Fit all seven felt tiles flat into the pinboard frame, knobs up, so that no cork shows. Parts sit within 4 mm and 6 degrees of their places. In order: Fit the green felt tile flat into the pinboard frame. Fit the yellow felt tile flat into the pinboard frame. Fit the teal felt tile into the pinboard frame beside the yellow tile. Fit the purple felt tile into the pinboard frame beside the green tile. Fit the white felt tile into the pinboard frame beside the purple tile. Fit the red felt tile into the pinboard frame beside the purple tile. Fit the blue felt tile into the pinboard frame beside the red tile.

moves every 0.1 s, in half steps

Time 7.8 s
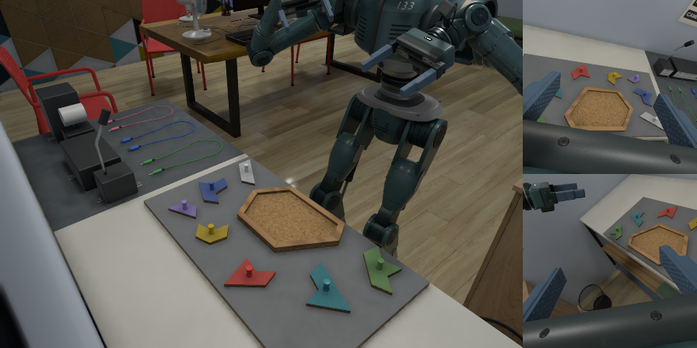C535 R535561513518541411403521490110e500602592 L561568431416541465457488589110e667590437

hold
B504500500
B515500500
B530500500
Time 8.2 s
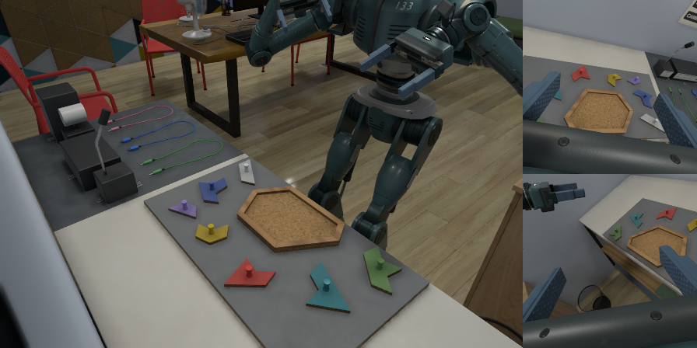C535 R532561511518541411403521490110e498602591 L559568429416541465457488589110e665590436

B544500500
B554500499
B559500499
B559500500
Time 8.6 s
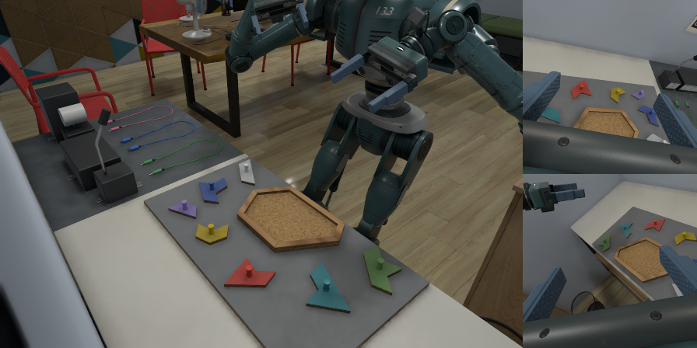C535 R514561495518541411403521490110e482602577 L540568413416541465457488589110e649590422

B555500500
B546500500
B534500500
B519500500
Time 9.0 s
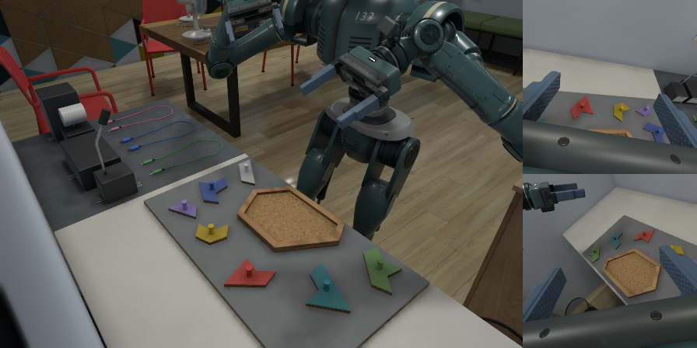C535 R499561483518542411403521490110e466602564 L525569401416541465457488589110e633590408

hold
hold
hold
hold
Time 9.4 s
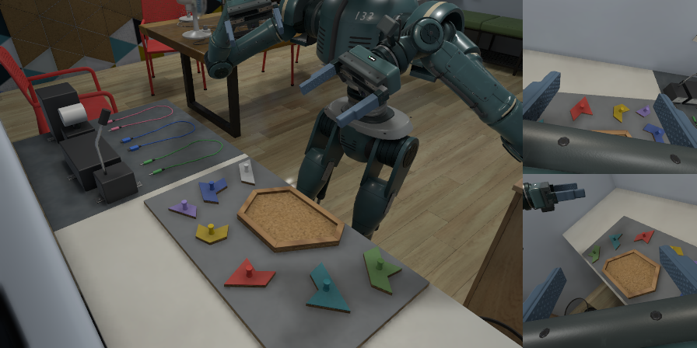C535 R500561483518541411403521490110e465602563 L526568401416541465457488589110e632590407

hold
hold
hold
L506512499500498498460
L515528496501496494460
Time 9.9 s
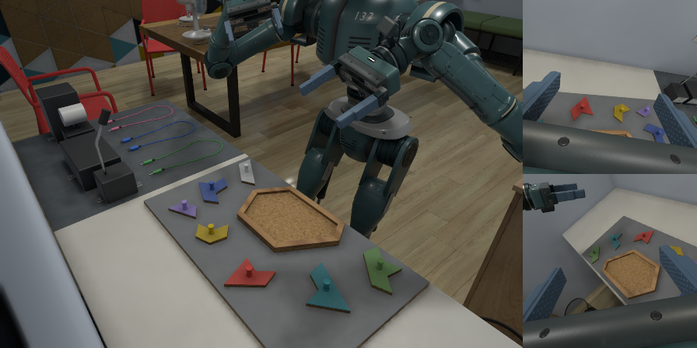C535 R499561483518541411403521490110e465602563 L526569401416542464456488589107e632590408

L528550493504492490460
L539570488504488487460
L547586488505486485460
L551592486507486483460
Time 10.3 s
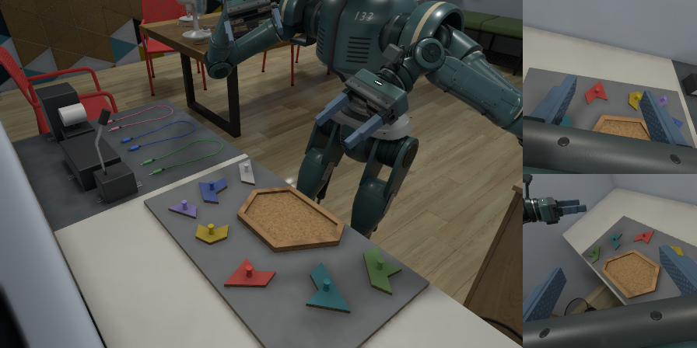C535 R499561483518541411403521490110e465602563 L534583399423550459448490585071e643589412

L553594487507486483465
L551594486507486483500
L551596486509484481500
L553594487509484481500
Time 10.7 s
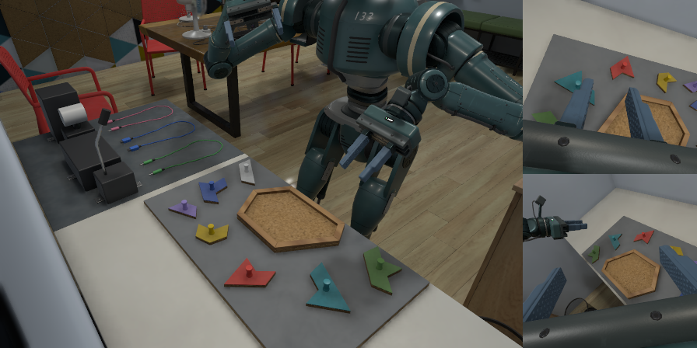C535 R499561483518541411403521490110e465602563 L545604395435561455439493579036e652594421

L553594487509484483500
L553594487509484483500
L553592487509484483500e522518538
L551590488509486483500e521512532
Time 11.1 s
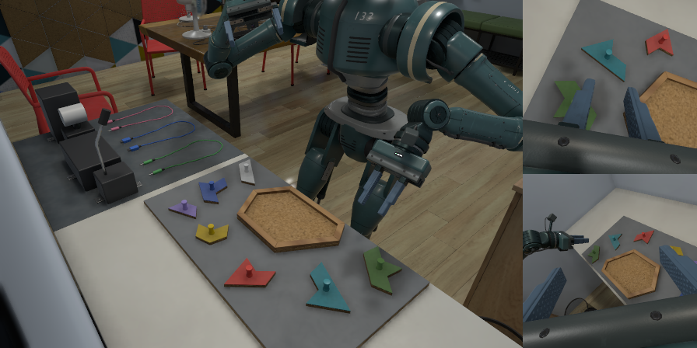C535 R499561483518541411403521490110e465602563 L557624393449572453429496570036e657600430

L549588488509486485500e515512529
L544580489510486488500
L534558494508490491500
L521536497505494493500
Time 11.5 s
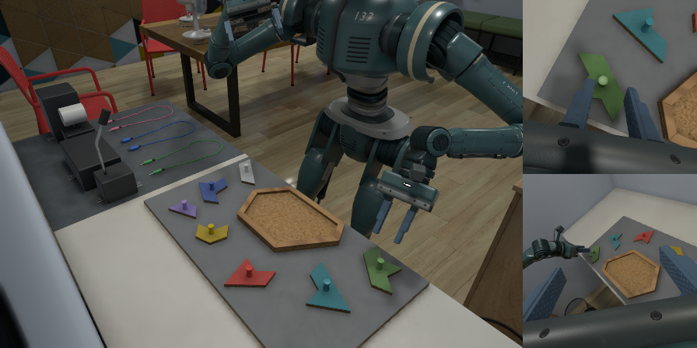C535 R499561483518541411403521490110e465602563 L566641391460579453423498563036e660603436

L511516498
hold
L500500500
hold
L498502500
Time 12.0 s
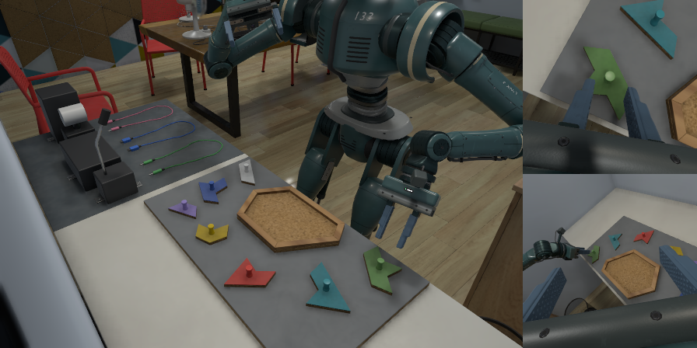C535 R499561483518541411403521490110e465602563 L567643390462580454422499563036e660603436

L493514493
L487530484
L482544477
L478548474498500500500
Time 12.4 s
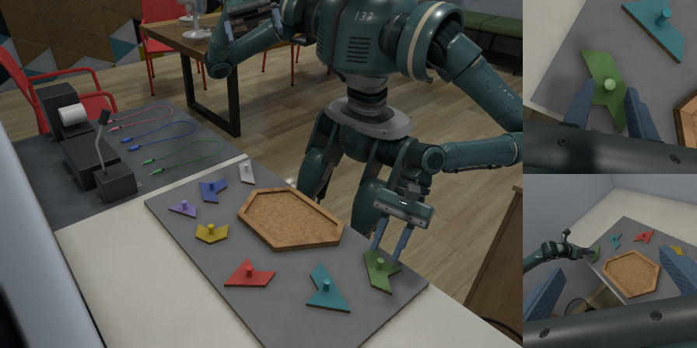C535 R499561483518541411403521490110e465602563 L564650387462580454422499563036e657606435

L483538479
L490522486
L495510495
hold
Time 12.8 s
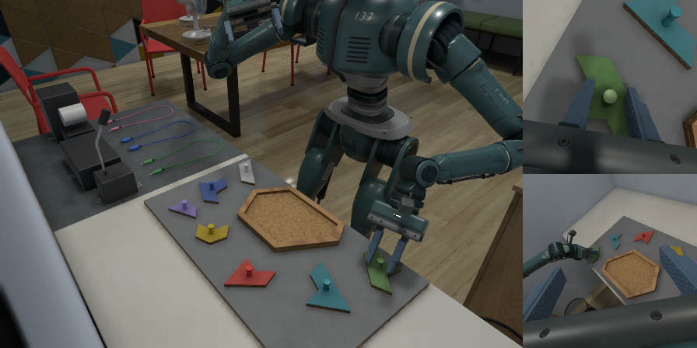C535 R499561483518541411403521490110e465602563 L562655384462580453422500563036e654609434

L500500500
L500500500500498500464
hold
hold
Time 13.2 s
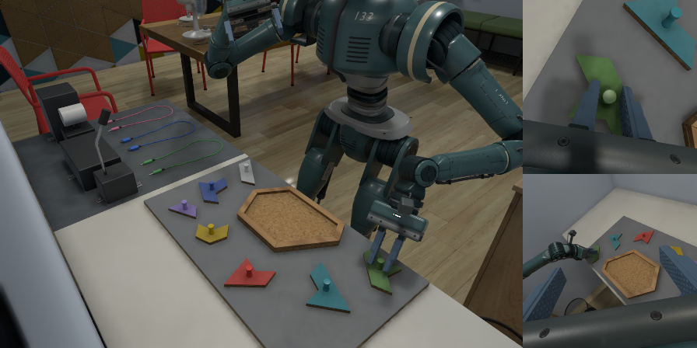C535 R499561483518541411403521490110e465602563 L562655384463580453422500562024e654610435

hold
hold
hold
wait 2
L500490500500502500500
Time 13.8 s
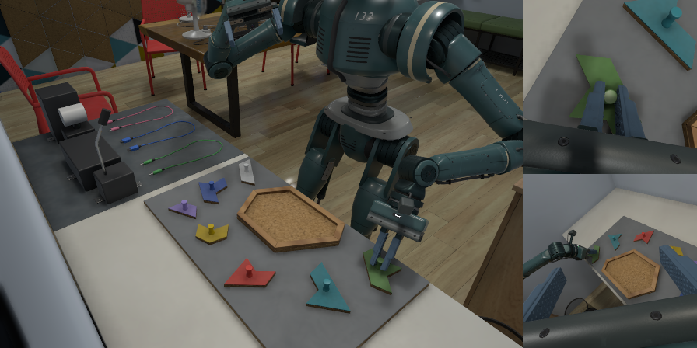C535 R499561483518541411403521490110e465602563 L562655384463580453422500562013e654610435

L500476502
L495458507500504500500
L490446512500508500500e504472476
L478450523500514500500
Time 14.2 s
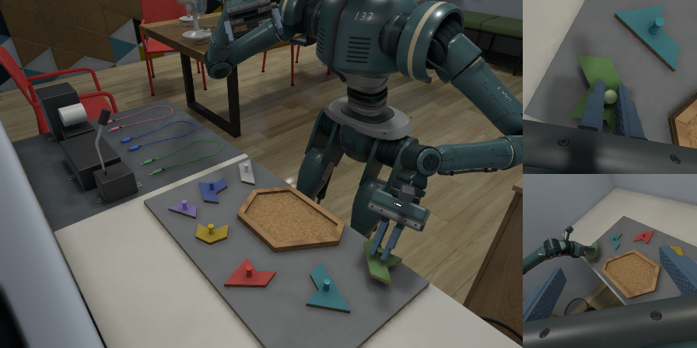C535 R499561483518541411403521490110e465602563 L561646385461580454424500565013e655606432

L468464533502522500500
L458484546502530500500
L450494552500536500500
L448500556500536500500
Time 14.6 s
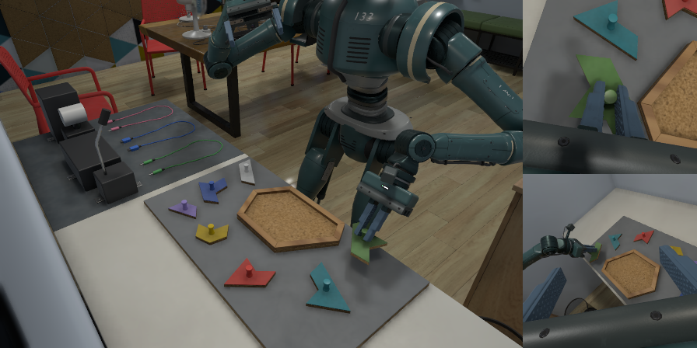C535 R499561483518541411403521490110e465602563 L552642395453580463439500579013e652603427

L446500554500536500500
L446500556500538500500
L448500556500538500500
L450500556502536502500
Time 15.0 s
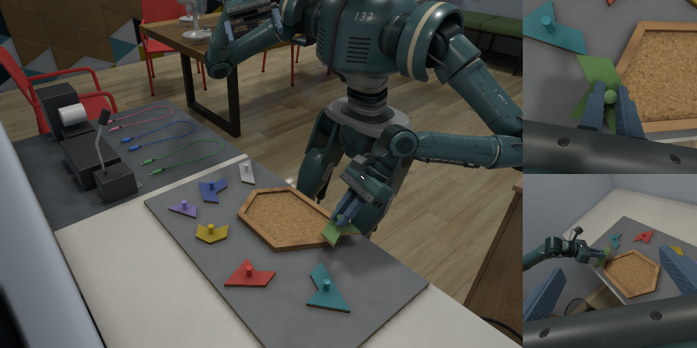C535 R499561483518541411403521490110e465602563 L541642407445580477463501593013e646606424

L452500557502536502500
L450500556500536500500
L450500554500536500500
L450500556500538500500
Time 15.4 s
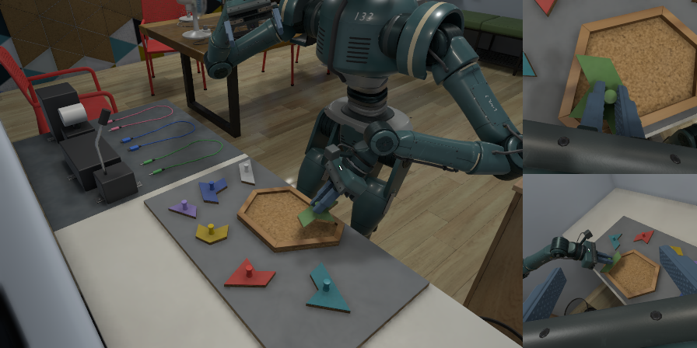C535 R499561483518541411403521490110e465602563 L530642419440580494489500599013e637611422

L452500557500536500500
L452500557500536500500
L452500555502536500500
L452500555502536500500
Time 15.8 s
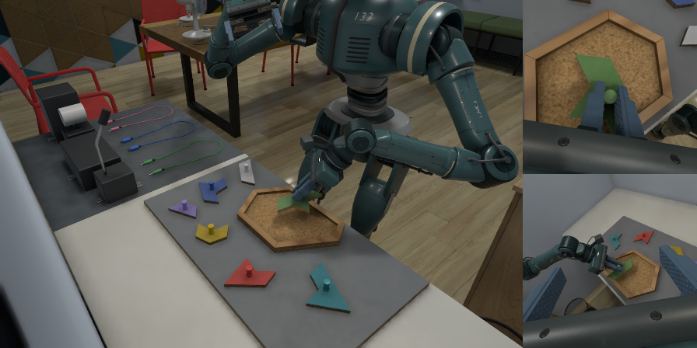C535 R499561483518541411403521490110e465602563 L519642431441580510517500599013e625615420

L454500555500536502500
L456500553500536500500
L459500548500532500500
L470498535500524500500
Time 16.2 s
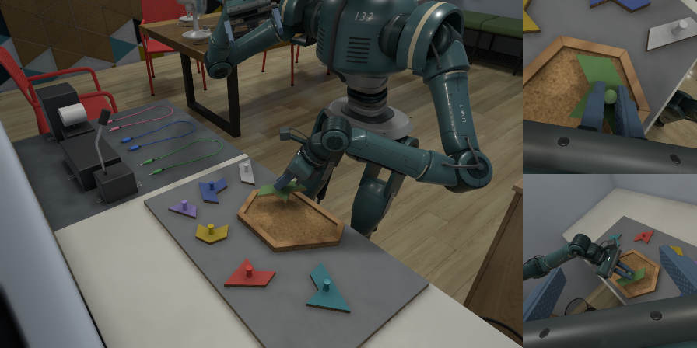C535 R499561483518541411403521490110e465602563 L509642443445580525542500591013e612618420

L482498523500514500500
L492500511502506500500
hold
L500500500
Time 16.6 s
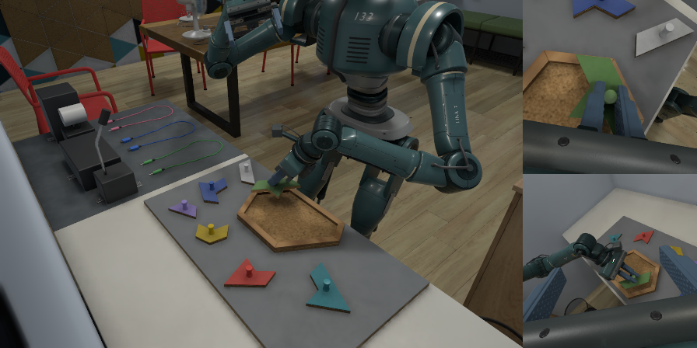C535 R499561483518541411403521490110e465602563 L507642446447579530548499588013e608618420

hold
L500502500
L500514498
L500528498498500502500
L500534498
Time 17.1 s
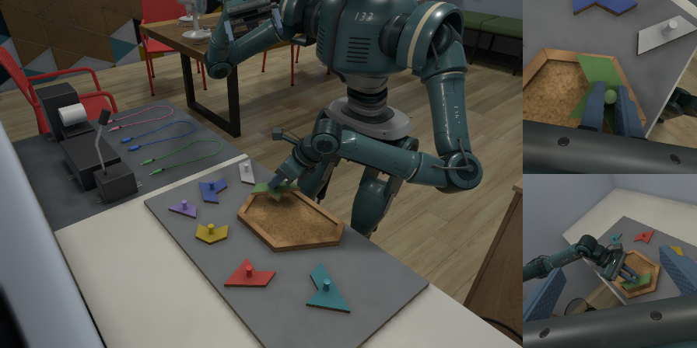C535 R499561483518541411403521490110e465602563 L507645446447579529548500588013e609619421

L500534500
L500530502
L499522504
L501514504
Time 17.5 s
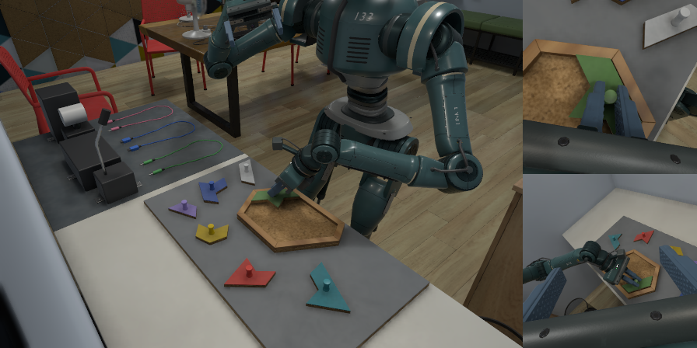C535 R499561483518541411403521490110e465602563 L507651446446579529548501588013e610621423

L501508506
L499504504
hold
hold
L500500500500500500513
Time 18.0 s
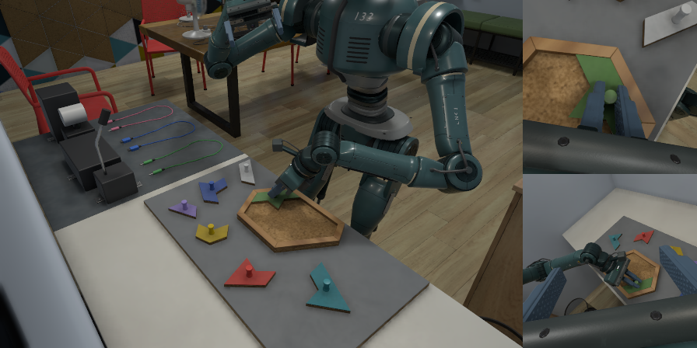C535 R499561483518541411403521490110e465602563 L507652447446579529548501588013e610621423

hold
hold
hold
L500494500
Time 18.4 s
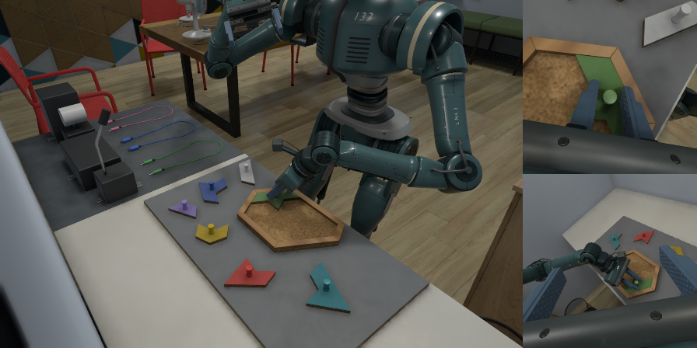C535 R499561483518541411403521490110e465602563 L507652447446579529548501588026e610621423

L504484499
L505470493
L505456485500502500500
L489454472502506500509
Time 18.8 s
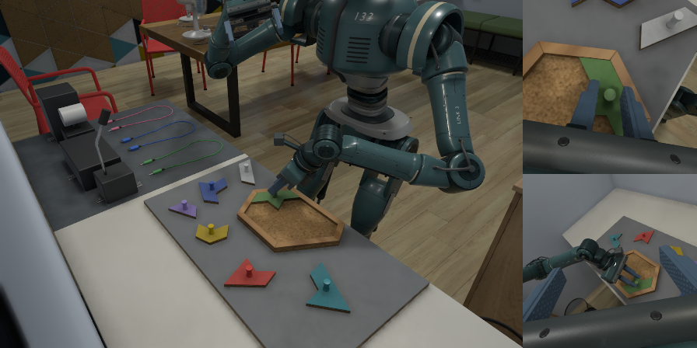C535 R499561483518541411403521490110e465602563 L508646446446579529548501588026e610619421

L464468451502512500500
L442488437502518500500
L430498425502520502500
L424502422502522502500e411478497
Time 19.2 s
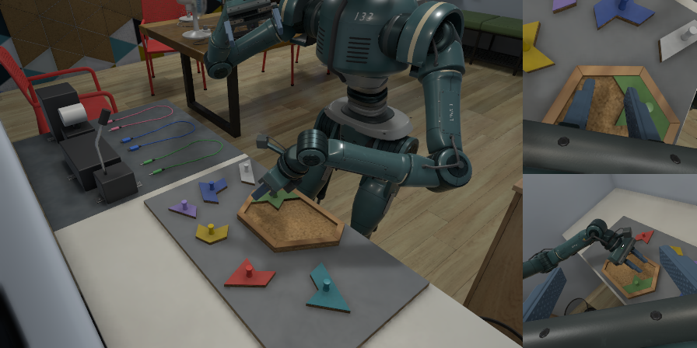C535 R499561483518541411403521490110e465602563 L497642433450578536558500581035e598614417

L422504420500522502500
L426504424500520502500
L436504434500516502500
L445504442500514502500
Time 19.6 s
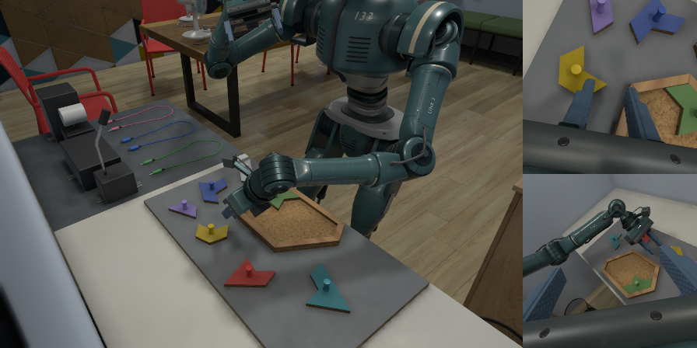C535 R499561483518541411403521490110e465602563 L481642417455577544570500571035e577606418

L457504454500512500500
L469504468500508500500
L483502483500504500500
L495502493
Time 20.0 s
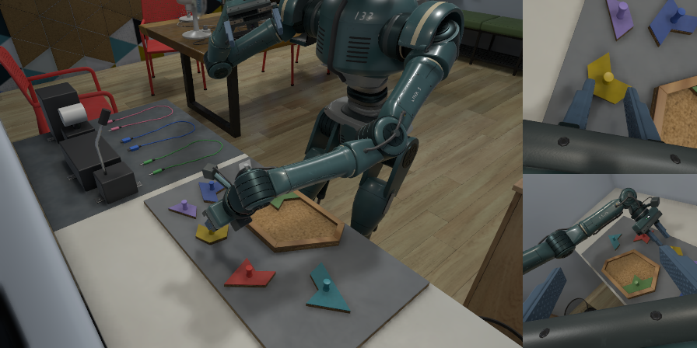C535 R499561483518541411403521490110e465602563 L474643410458577548575500566035e563596421

hold
hold
L493516507
L483532517
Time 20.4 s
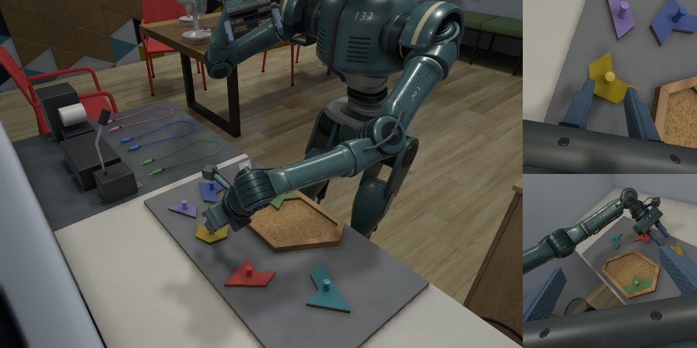C535 R499561483518541411403521490110e465602563 L474644410458577548575500566035e562596421

L478544525498498500500
L476546524
L482538521
L487522514
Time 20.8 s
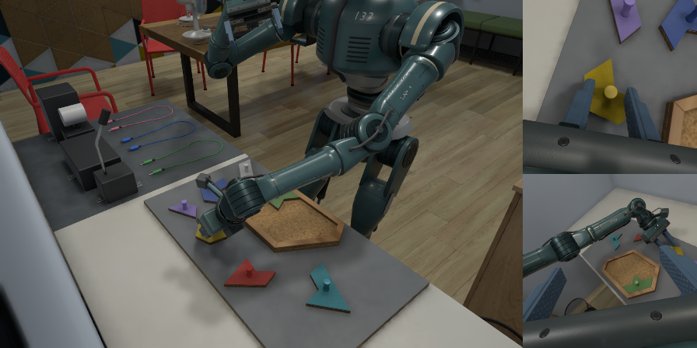C535 R499561483518541411403521490110e465602563 L469653415458577547574500567035e557597426

L495510505
L498502500
hold
L500500500500500500465
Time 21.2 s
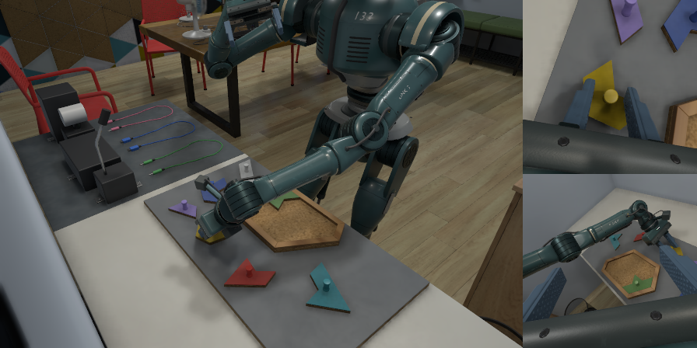C535 R499561483518541411403521490110e465602563 L468654416458578547574500567035e556597427

hold
hold
hold
hold
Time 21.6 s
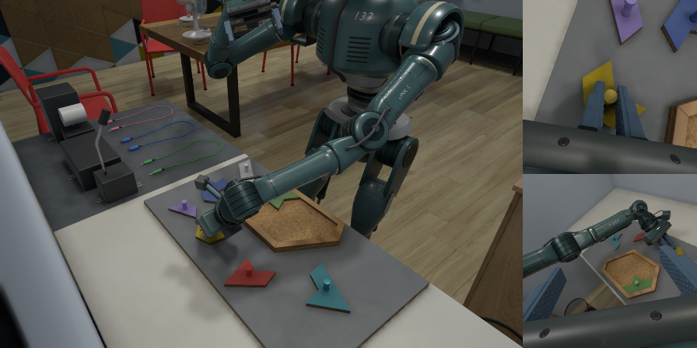C535 R499561483518541411403521490110e465602563 L468654416458578547574500567014e556597427

hold
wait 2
L500488500500498500500
L502474498500496500500
L506456499500492500500
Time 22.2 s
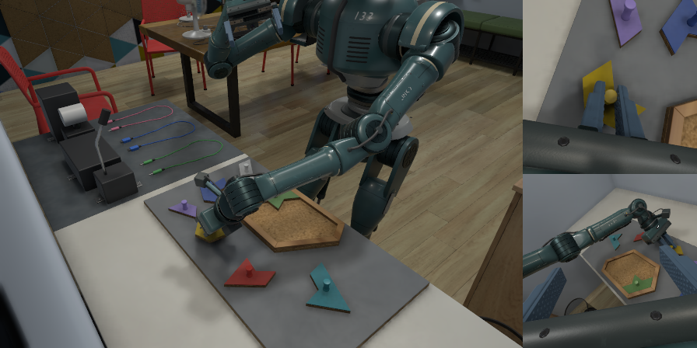C535 R499561483518541411403521490110e465602563 L468653416457578546574500568013e558598426

L510446502500488500500
L516452501500480500500
L520468501500472500500e558534482
L524484502500468500500
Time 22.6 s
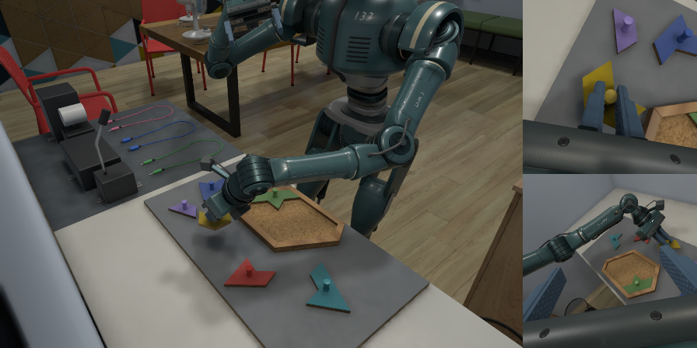C535 R499561483518541411403521490110e465602563 L471643416452578540565501576013e569603420

L524494502502464500500
L526498500502462500500
L526500500500462500500
L527500498500462500500
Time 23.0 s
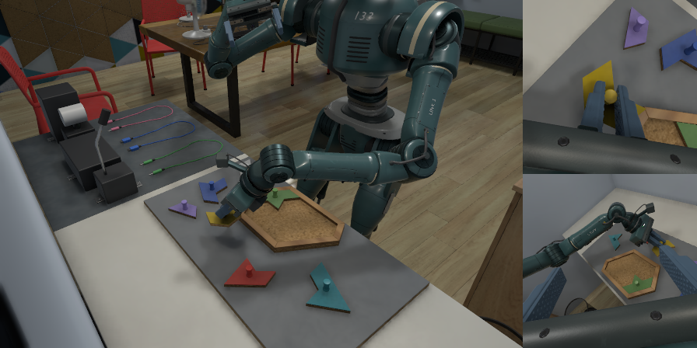C535 R499561483518541411403521490110e465602563 L477641416442578524539501592013e582610418

L527500498500462500500
L527500498500462500500
L529500499502462500500
L529500499502462500500
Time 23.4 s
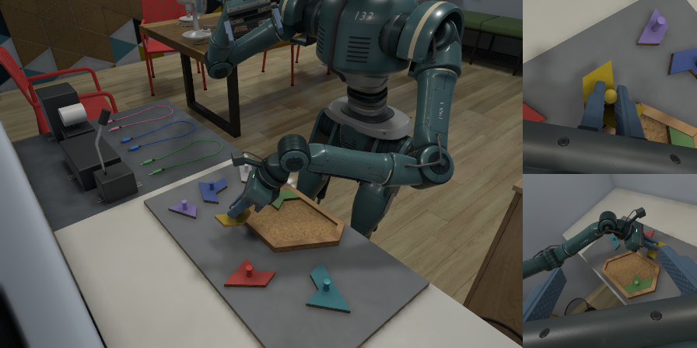C535 R499561483518541411403521490110e465602563 L482641416438578509515501599013e591614418

L529500499500462500500
L531500499500462500500
L531500497500462500500
L531500497500462500500e515524519
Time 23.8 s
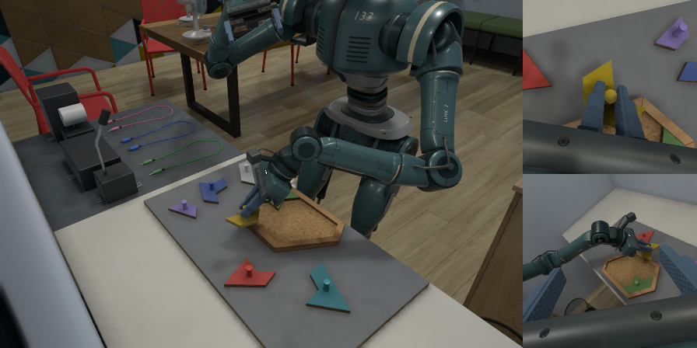C535 R499561483518541411403521490110e465602563 L490641415438577489483500599013e597617420

L531502499500462500500
L531500499500462500500
L531500499500460500500
L533500499500460500500
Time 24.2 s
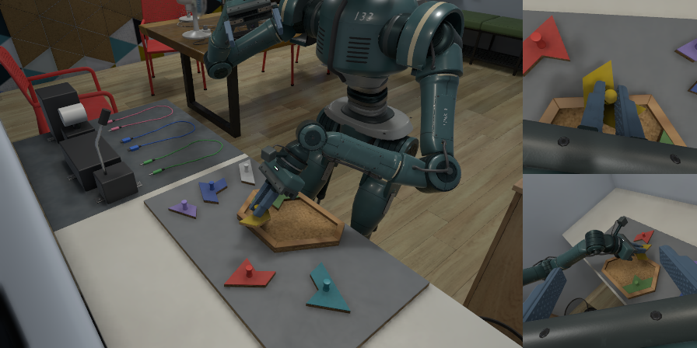C535 R499561483518541411403521490110e465602563 L497641415443577472456500590013e599622425

L532500501500462500500e504498499
L532500501500464500500e504466462
L533502499500462500500e499446445
L535502498502462500500e494446452
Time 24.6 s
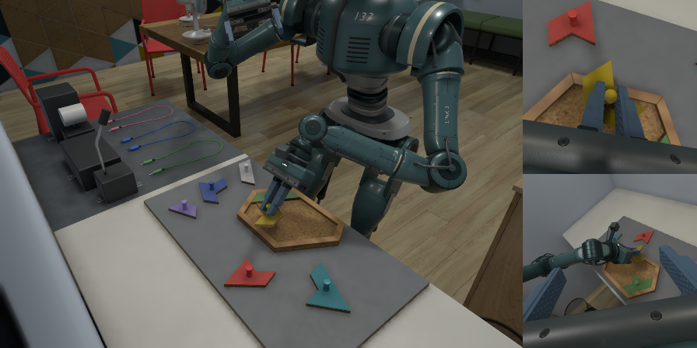C535 R499561483518541411403521490110e465602563 L503641415452577458435501576013e600617419

L535500500502462500500e488456463
L534500502502462498500e484468477
L535500500502462498500e482478487
L534500502500462500500e483486493
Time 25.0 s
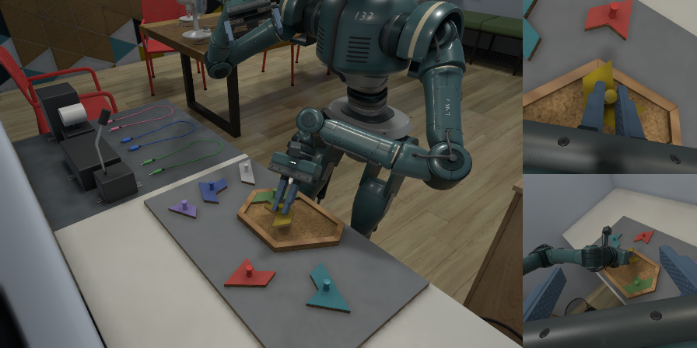C535 R499561483518541411403521490110e465602563 L511641415468578446414500552013e597609414

L536502504500462500500e481488495
L536500504500462500500e479484492
L536500504500462500500e477480490
L536500504500462500500e477478490
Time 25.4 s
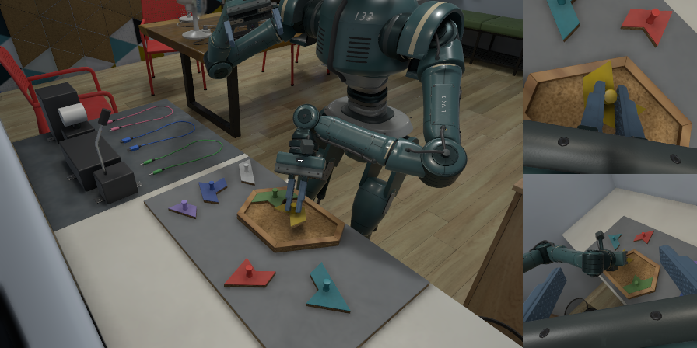C535 R499561483518541411403521490110e465602563 L518641415482577439404500529013e593606412

L534502504502462500500e479478490
L534502504502462500500e479474490
L535500506502462498500e473450481
L535500506500462498500e468432474
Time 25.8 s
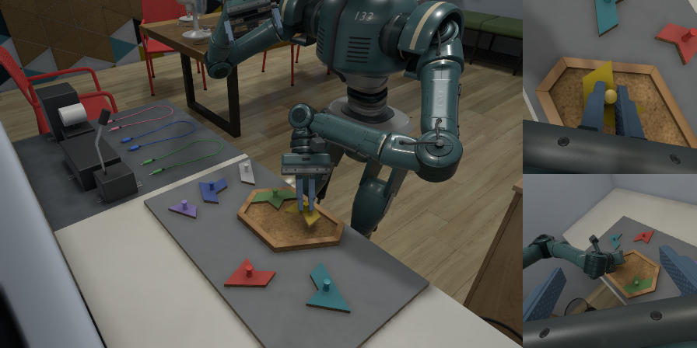C535 R499561483518541411403521490110e465602563 L526642416499578437400500501013e588599409

L536500504500462500500e469432478
L534500504500462500500e476446486
L532500505500466500500e481458491
L524500504500474500500e489474494
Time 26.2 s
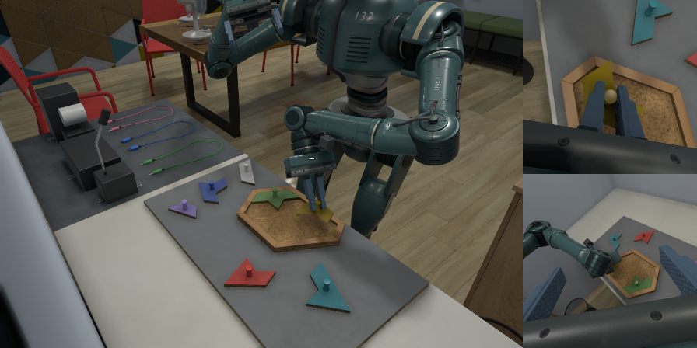C535 R499561483518541411403521490110e465602563 L534642417519577439404500470013e583587406

L516500503502484500500e496486497
L508500501502492500500e498494500
L502500500
hold
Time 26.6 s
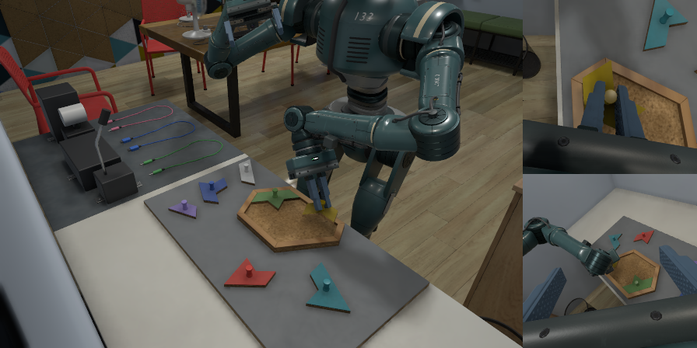C535 R499561483518541411403521490110e465602563 L536641418523578442407500463013e582585405

hold
L500514502e494496501
L500530502500500498500e487492502
L500536500e483488503
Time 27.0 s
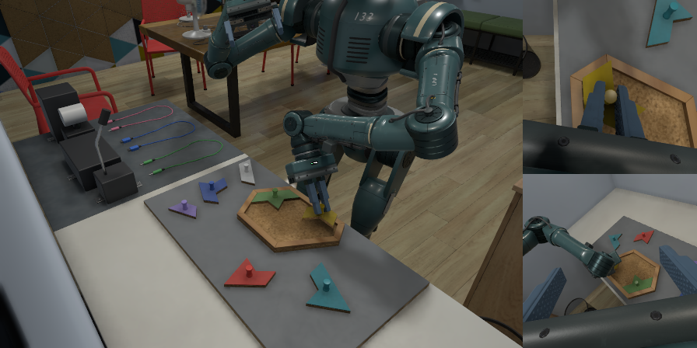C535 R499561483518541411403521490110e465602563 L536646418524577442407501463013e581584405

L500534500e485490504
L502528500e491498503
L502522500
L502516500
